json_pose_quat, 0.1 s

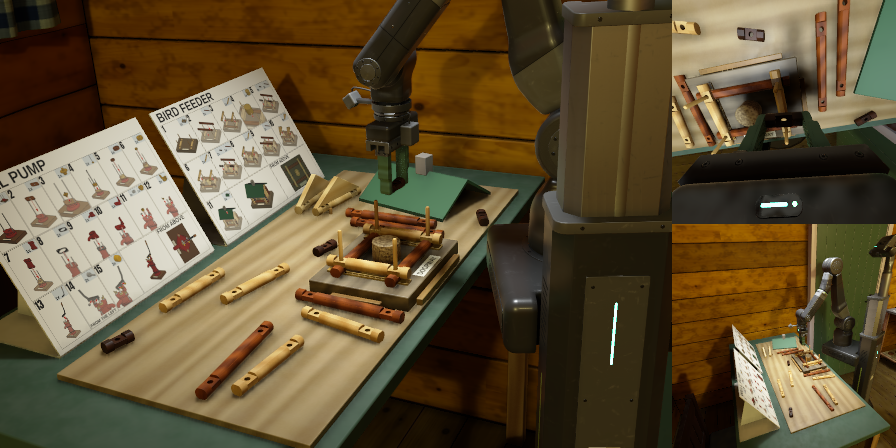R 239 290 155, 0 0 -100, 88 -47 0, 49. Base. Camera -1163 256 669, 92 10 -39, 8 -100 -6
{"arm": {"position": [0.239, 0.290, 0.155], "rotation": [0.001, 0.858, 0.514, 0.001], "gripper": 0.049}, "base": [0.000, 0.000, 0.000]}

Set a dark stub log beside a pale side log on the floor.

{"arm": {"position": [0.218, 0.252, 0.157], "rotation": [0.001, 0.839, 0.544, -0.001], "gripper": 0.045}}
